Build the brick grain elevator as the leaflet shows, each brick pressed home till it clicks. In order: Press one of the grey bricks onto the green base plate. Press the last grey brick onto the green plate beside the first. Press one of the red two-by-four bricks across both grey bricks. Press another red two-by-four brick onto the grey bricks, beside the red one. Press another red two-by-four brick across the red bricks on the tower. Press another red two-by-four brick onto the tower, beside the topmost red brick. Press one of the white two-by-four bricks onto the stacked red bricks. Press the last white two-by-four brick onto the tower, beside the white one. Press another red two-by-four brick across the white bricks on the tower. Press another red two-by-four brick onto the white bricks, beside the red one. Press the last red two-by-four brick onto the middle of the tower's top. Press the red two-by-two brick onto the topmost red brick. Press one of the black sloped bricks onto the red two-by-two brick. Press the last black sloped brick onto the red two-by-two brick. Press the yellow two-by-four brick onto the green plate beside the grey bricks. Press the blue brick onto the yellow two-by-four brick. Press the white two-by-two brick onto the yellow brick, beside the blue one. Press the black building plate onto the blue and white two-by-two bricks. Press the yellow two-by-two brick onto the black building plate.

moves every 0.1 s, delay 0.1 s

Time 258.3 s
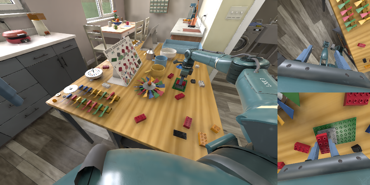C543 R584608396500600500549500587030e594540323 L416544287500600500590500544073e378502224 E480544

hold
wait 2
R499505501501500501500
R499509501
R499509501501500501500
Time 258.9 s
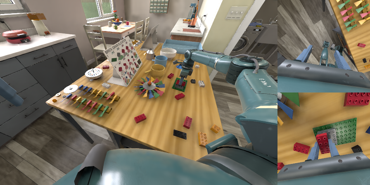C543 R584610396500600500549500587030e594541323 L416544287500600500590500544073e378502224 E480544

R499505501
R500504500
R500503500
hold
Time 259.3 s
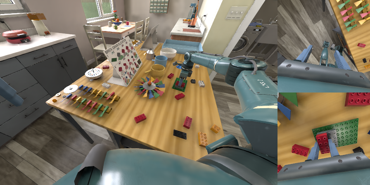C543 R583612396499600501549499587030e594542323 L416544287500600500590500544073e378502224 E480544

R500502501
hold
R499502500
R500502499
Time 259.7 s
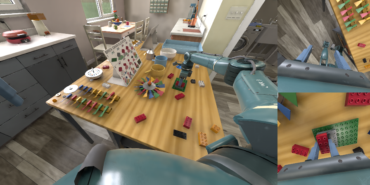C543 R583612397499600501549500587030e593542323 L416544287500600500590500544073e378502224 E480544

hold
hold
R500504500
R500509500
R500515500
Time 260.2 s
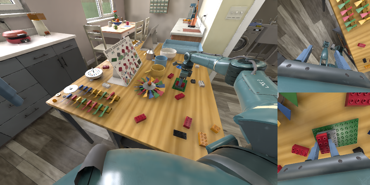C543 R583612397499600501549499587030e593542323 L416544287500600500590500544073e378502224 E480544

R500518500
R500520499
R500521499
hold
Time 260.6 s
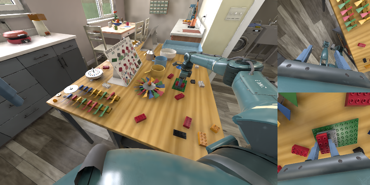C543 R584612397499600502549499587030e593543324 L416544287500600501590500544073e378502225 E480544

hold
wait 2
R500512499
R500505499
R500502499
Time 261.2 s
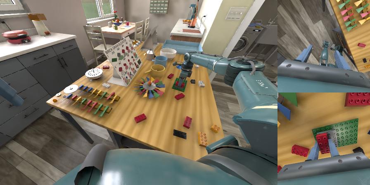C543 R584612397499600502549499587030e593543324 L416544287500600501590500544073e378502225 E480544

R500500499
hold
R500501500
hold
hold
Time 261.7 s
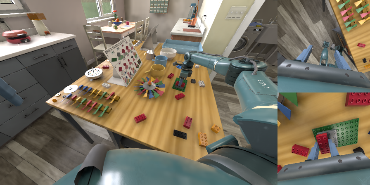C543 R583612396499600501549499587030e594543323 L416544287500600500590500544073e378502224 E480544

R499501500
hold
R500501499
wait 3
R500502500
R500503500
hold
hold
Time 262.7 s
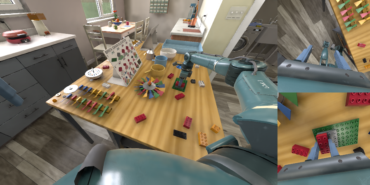C543 R583612396499600501549499587030e594543323 L416544287500600500590500544073e378502224 E480544

R500508500
R500514500
R500517500
R500518500
R500517500
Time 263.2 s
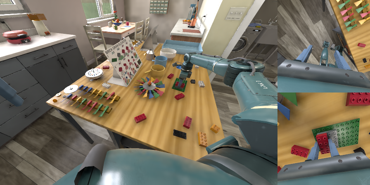C543 R583613397499600502549499587030e593544324 L416544287500600501590500544073e378502225 E480544

hold
hold
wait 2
R500509500e500498500
R501502500500500500511
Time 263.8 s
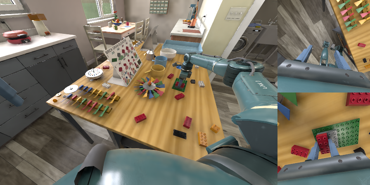C543 R584613397499600502549499587030e593544324 L416544287500600501590500544073e378502225 E480544

R500500500
R500500500
hold
R500499500
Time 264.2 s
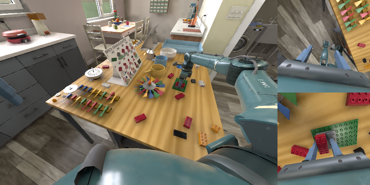C543 R583613396499600502549499587041e594542323 L416543287500600500590500544073e378502224 E480544

R500489500
R500478498500500501540
R497475484501501501540
R496480467501501502540
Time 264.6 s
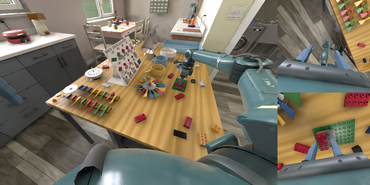C543 R583608396499600502549499587043e595540322 L416544287500600500590500544073e378502224 E480544

R494488454501501503536
R493496448501501503500
R492500445501501503500
R492500445501501503500
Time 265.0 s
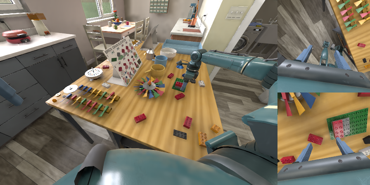C543 R580603376495600504550498587083e612537308 L416544287500600500590500544073e378502224 E480544

R492500445500502503500
R492500445500502503500
R492500445501501504500
R492501445501501504500
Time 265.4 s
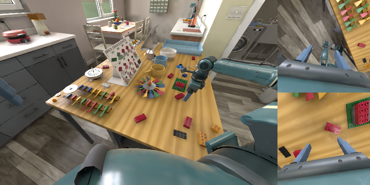C543 R577603356492600506552499585088e624537292 L416544287500600500590500544073e378502224 E480544

R492501445500501503500
R492500446500501503500e512503457 Le500500500
R492502450501501503500e510503458
R493505458501501503500e506503464
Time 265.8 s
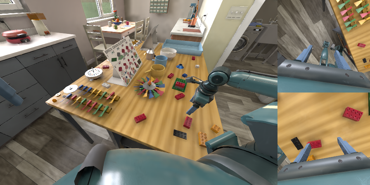C543 R574603331487599509553499585088e630538274 L416544287500600500590500544073e378502224 E480544

R496511471
R498514486
R500513495
R500509499
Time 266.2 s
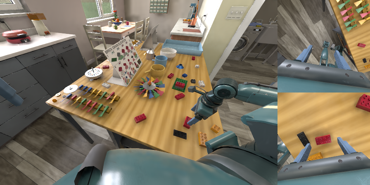C543 R572607320486598510554500584088e632538263 L416544287500600500590500544073e378502224 E480544

R500505500
hold
hold
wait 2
R499508499500501501500
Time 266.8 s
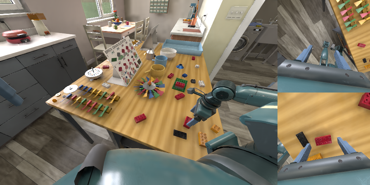C543 R572609320486599509554500584088e632538264 L416544287500600500590500544073e378502224 E480544

R498517499500502501500
R499522499
R499522499
R500517499
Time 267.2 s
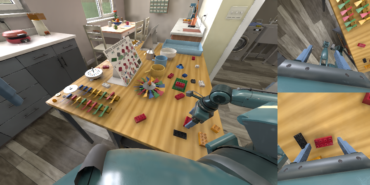C543 R572615320485598509555501583088e632538266 L416544287500600500590500544073e378502224 E480544

R500512499
hold
R500502500
hold
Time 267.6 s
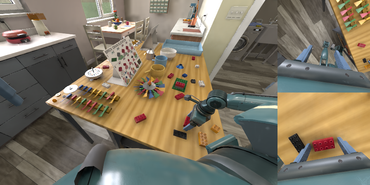C543 R571620320485598509555500583088e631537269 L416544287500600500590500544073e378502224 E480544

R500500500500500500460
R500500500500500500460
R500500500500500500460
R500500500500500500460
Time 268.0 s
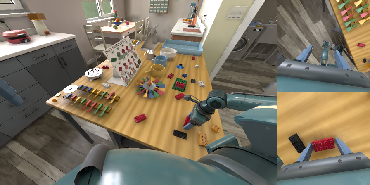C543 R571620320485598510555500583070e631537269 L416544287500600500590500544073e378502224 E480544

R500500500500500500460
R500500500500500500490
R500500500500500500490
R500500500500500500490
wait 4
R501489505500503500500
R502478511500506500500
